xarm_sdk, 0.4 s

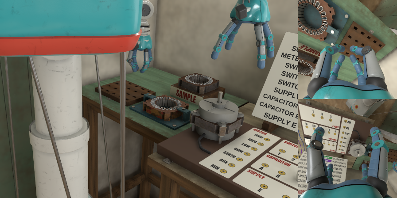R 419 -6 322, 0 0 -100, 0 100 0, 126, tips 0 -73 123, 72 0 123, 0 72 123, -72 0 123. L 309 476 129, -1 -1 -100, -96 -29 1, 22, tips 0 18 123, 18 0 123, 0 -18 123, -18 0 123. Base. Camera -24 -689 534, 28 87 -40, 96 -28 6
right.set_servo_cartesian([419.2, -5.8, 321.9, 180.0, -0.1, 179.9])
right.set_gripper_position(850)
right.move_thumb(0.0, -72.6, 123.2)
right.move_index(72.4, 0.0, 123.3)
right.move_middle(0.0, 72.4, 123.3)
right.move_ring(-72.4, 0.0, 123.3)
left.set_servo_cartesian([309.2, 475.6, 129.2, 179.3, -0.3, -73.3])
left.set_gripper_position(149)
left.move_thumb(0.0, 17.8, 123.3)
left.move_index(17.6, 0.0, 123.1)
left.move_middle(0.0, -17.7, 123.2)
left.move_ring(-17.5, 0.0, 123.3)
base.move(0.0, 0.0, 0.0)

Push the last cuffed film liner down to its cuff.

right.set_servo_cartesian([418.9, -6.0, 322.0, 180.0, -0.1, 179.9])
left.set_servo_cartesian([308.6, 477.5, 129.1, 179.3, -0.2, -73.7])
left.set_gripper_position(135)
left.move_thumb(0.0, 16.6, 123.3)
left.move_index(16.8, 0.0, 123.1)
left.move_middle(0.0, -17.3, 123.2)
left.move_ring(-16.9, 0.0, 123.3)
base.move(0.1, 0.0, 0.0)
